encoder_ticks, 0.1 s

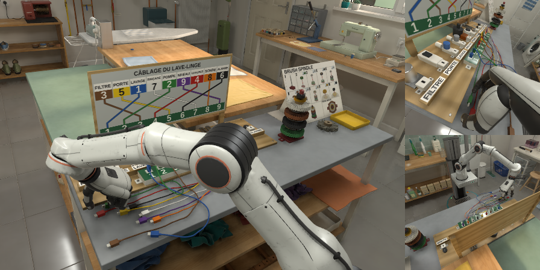R joints -32 41 73 -57 87 114, 702 252 30, 26 16 -95, -1 -99 -17, 43, tips 22 21 175, 21 109 173, 9 62 105, -14 57 94, -30 55 85. Torso joints 401. Base. Camera -46 423 727, 70 -50 -51, -55 -83 6
1688,2515,2882,1402,3034,3350,43,22,21,175,21,109,173,9,62,105,-14,57,94,-30,55,85,401,0,0,2048

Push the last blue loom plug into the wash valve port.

1692,2504,2859,1396,3096,3333,29,23,31,158,24,98,157,9,62,105,-14,58,93,-30,56,85,401,0,0,2048
